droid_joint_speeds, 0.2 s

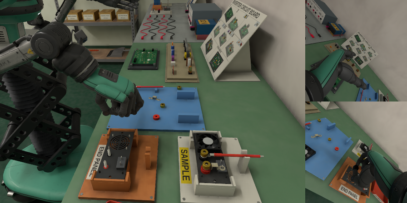R joints -25 31 50 122 50 -74 -3, 333 -519 89, 1 0 -100, 97 -26 1, 6, tips 18 32 106, 18 61 108, 6 45 62, -10 43 55, -22 42 51. L joints 4 15 -23 144 6 -58 97, 447 10 267, 41 -89 -21, -89 -45 13, 96, tips 15 12 123, 21 -106 124, 4 -106 125, -13 -107 122, -28 -104 102. Torso joints 234. Camera 301 -926 399, 21 80 -56, 96 -27 -3

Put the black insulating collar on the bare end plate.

[-0.15, -0.08, 0.41, -0.39, 0.39, 0.10, -0.61, 1.00, 0.000, 0.000, 0.000, 0.000, 0.000, 0.000, 0.000, 0.000, 0.000, 0.000, 0.000, 0.000, 0.000, 0.000, 0.000, 0.00, 0.00, 0.00, 0.00, 0.00, 0.00, 0.00, 0.00, 0.000, 0.000, 0.000, 0.000, 0.000, 0.000, 0.000, 0.000, 0.000, 0.000, 0.000, 0.000, 0.000, 0.000, 0.000, 0.000]
